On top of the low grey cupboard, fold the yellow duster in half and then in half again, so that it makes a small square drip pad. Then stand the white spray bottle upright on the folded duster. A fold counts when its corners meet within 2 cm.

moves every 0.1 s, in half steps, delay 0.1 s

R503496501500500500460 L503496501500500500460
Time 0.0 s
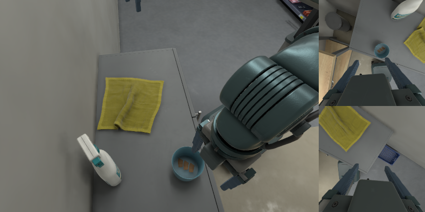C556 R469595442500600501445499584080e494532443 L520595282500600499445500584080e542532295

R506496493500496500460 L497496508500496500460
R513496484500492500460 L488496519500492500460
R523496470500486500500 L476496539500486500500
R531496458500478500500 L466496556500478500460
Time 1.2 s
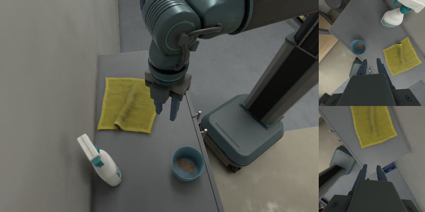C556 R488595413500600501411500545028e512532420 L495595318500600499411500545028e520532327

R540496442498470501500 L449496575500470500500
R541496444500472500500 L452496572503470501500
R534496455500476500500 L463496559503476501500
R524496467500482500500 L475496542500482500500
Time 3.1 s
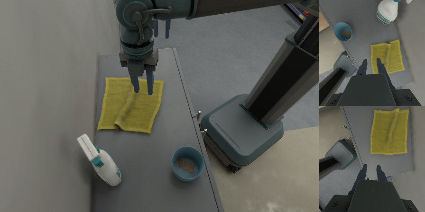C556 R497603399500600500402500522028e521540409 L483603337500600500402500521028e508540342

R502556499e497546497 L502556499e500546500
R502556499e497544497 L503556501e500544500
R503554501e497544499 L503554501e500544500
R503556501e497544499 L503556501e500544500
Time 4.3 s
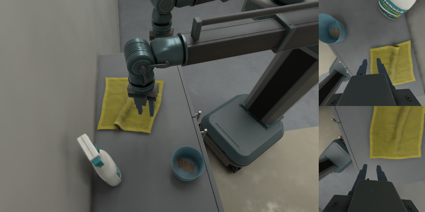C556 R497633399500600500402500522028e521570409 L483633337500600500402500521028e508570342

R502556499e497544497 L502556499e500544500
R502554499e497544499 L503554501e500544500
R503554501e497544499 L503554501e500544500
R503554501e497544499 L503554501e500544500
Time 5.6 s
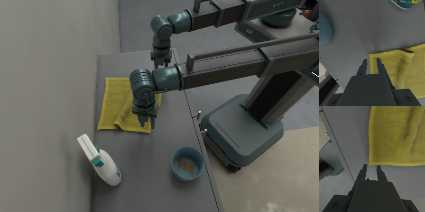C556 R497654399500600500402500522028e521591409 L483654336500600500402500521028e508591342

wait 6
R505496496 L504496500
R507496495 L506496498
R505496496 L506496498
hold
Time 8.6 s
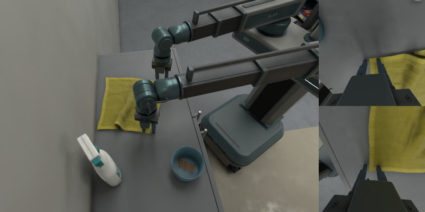C556 R497665398500600500402500522026e521602408 L483665336499600500402499521017e508602342

R498500501501500497491 L498500501499500498495
R500500500501500497495 L500500500
L498500501
R497500499
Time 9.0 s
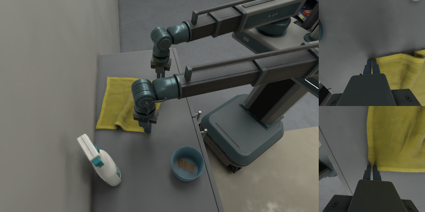C556 R497665399500600500402499522010e520602408 L483665337499600500402499521003e507602342

hold
hold
L499500498
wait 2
R501500502499498503500 L505500502501498502500
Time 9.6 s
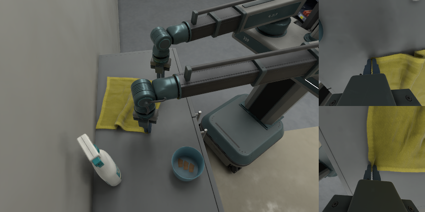C556 R496665399500600500402499522004e520602408 L483665337500600500402500521003e507602342

R500500506498494507500 L512500504500494506500
R501498513501490513500 L523498509501490513500
R503496518502488516500 L532496511500488517500
R503494520502486521500 L540494515501486519500
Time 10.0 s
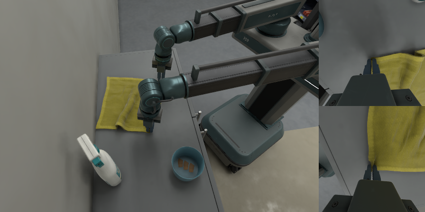C556 R496665401491600500402492516004e525602410 L486665338491600500402491515003e516602343

R504492522502484523500 L542492516502484521500
R509488522502482523500 L547488516502482521500
R514486520504484522500 L551486517502484521500
R521486516503486518500 L553486516503486518500
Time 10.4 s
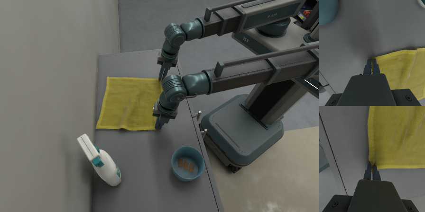C556 R498663405476597499403476504004e536602415 L495663341476597499403476504003e535602348

R524488512503488514500 L552488512503488514500
R524492508502492510500 L541492508503492507500
R521494505 L529494504501496504500
R513496501 L515496501
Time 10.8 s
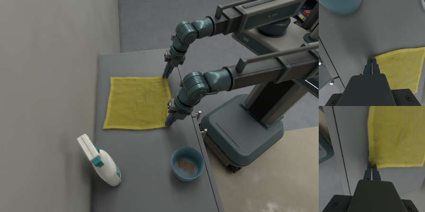C556 R502662407469595499405469498004e545602417 L504662343469595499405469497003e548602350

hold
hold
hold
L503496501
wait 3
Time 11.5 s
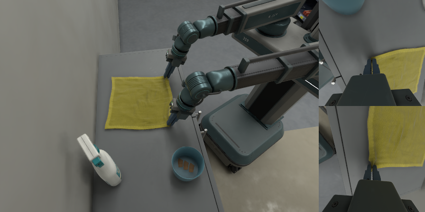C556 R503662407469595499405469498004e545602417 L505662343469595499405469497003e548602350

R498492501500500506500 L498492501500500506500
R494486502501500513500 L496486500499500513500
R488478502500500522500 L489478498498500522500
R481470501499500530500 L482470498499500530500
R472462500499500537500 L473464497500500534500
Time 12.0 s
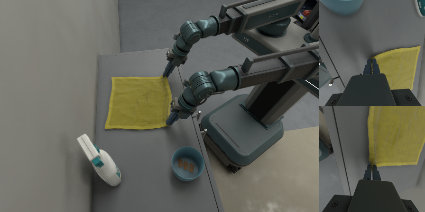C556 R501659407459591499409459498004e551602418 L502659343458591499409458498003e554602350

R462456502500500539500 L465456498499500537500
R452450503498500539500 L455450500498500539500
R443446502498500539500 L446446499498500539500
R425444501499500537500 L431444499499500537500
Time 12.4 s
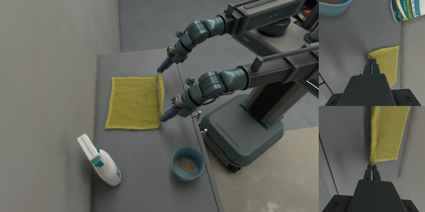C556 R492650407436577498423436498004e554602419 L494650343436577498423436498003e558602350

R410448500499500532500 L416448498499500532500
R399464500500500522500 L405464498500500522500
R397482501 L403482498
R399506500500500496500 L405506498500500496500
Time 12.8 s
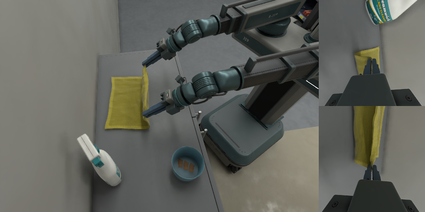C556 R472642407423563497437423498004e541602418 L475642342423563498437423498003e546602349

R406524500501500485500 L411524497501500485500
R416536500501500476500 L420536498501500476500
R431540499503500473500 L434540500500500472500
R452532499501500476500 L457532499500498477500
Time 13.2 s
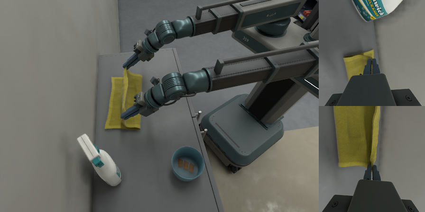C556 R452648407432573498427432498004e516602416 L456648342432573499427432498003e521602348

R474520499500500483500 L476520499500498483500
R492506501 L494506500501500491500
hold
R503496501
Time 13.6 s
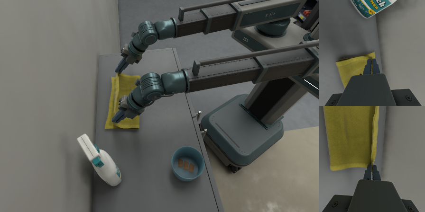C556 R446653406439580498420439498004e509602415 L451653342440580498420440497003e514602348

R503496501500500500500 L502496499
hold
hold
hold
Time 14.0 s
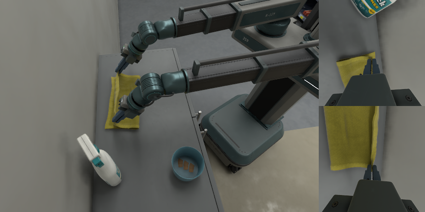C556 R446652407439580498420439498004e509602416 L451653342440580498420440497003e514602348

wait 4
R503498501 L502498499
R503510501e497514499 L502510499e498514501
R502526499e497530499 L502526499e498530501
R502536499e497540497 L502536499e498540501
R502534499e497536499 L502532499e498536501
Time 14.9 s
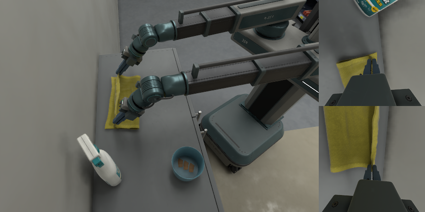C556 R446658407439580498420439498004e509608415 L451658342440580498420440497003e514608348

R503518501e497522499 L502518499e498522501
hold
hold
hold
